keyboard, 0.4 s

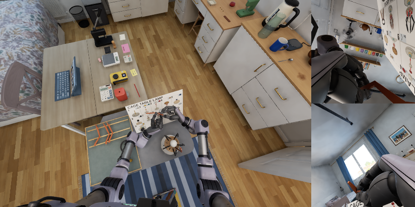R 43 690 201, -100 8 -5, -8 -43 90, 0, tips 14 39 124, 21 53 126, 5 54 125, -12 42 56, -28 40 51. L 14 736 213, 7 -59 80, -99 -11 1, 0, tips 15 -37 124, 21 -58 126, 5 -45 63, -12 -43 56, -28 -40 51. Base. Head 5 69. Camera 1006, 0 93 36, 100 0 0

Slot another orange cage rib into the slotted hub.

R> a1 L> z6 thumb 0 6 0 index 0 -5 0 middle 0 1 1 ring 0 0 1 little 0 1 1
